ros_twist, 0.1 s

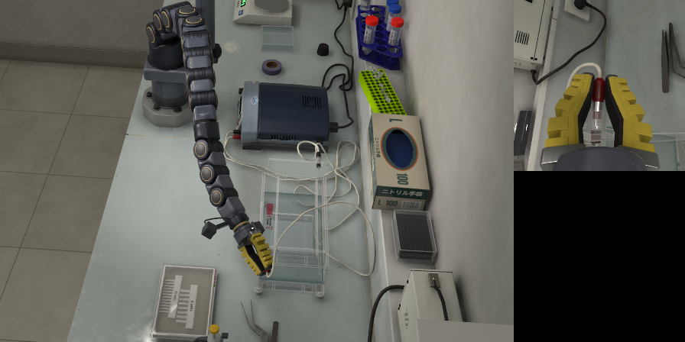R 673 296 966, 79 54 -28, 0 -45 -89, 6. Camera 1556 280 2105, -71 -1 -70, -5 100 4

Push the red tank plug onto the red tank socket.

twist: {linear: {x: 0.000, y: 0.000, z: 0.000}, angular: {x: 0.00, y: 0.00, z: 0.00}}
gripper: {position: 0.000}
